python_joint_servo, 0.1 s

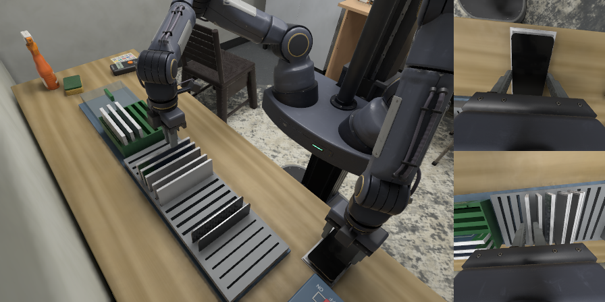R joints 27 55 56 82 -64 81 40, 546 -187 922, 0 0 -100, 1 100 0, 16. L joints -23 39 -47 118 17 27 -31, 385 288 831, 0 0 -100, 1 100 0, 72. Torso joints 506. Base. Camera 777 316 1449, -45 -52 -73, -77 64 2
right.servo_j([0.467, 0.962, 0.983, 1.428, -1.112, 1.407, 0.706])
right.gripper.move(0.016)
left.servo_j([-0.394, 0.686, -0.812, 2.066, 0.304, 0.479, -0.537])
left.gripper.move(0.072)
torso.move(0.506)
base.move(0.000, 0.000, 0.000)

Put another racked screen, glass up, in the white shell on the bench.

right.servo_j([0.471, 0.981, 0.964, 1.439, -1.128, 1.378, 0.714])
left.servo_j([-0.373, 0.695, -0.794, 2.073, 0.312, 0.455, -0.547])
left.gripper.move(0.066)
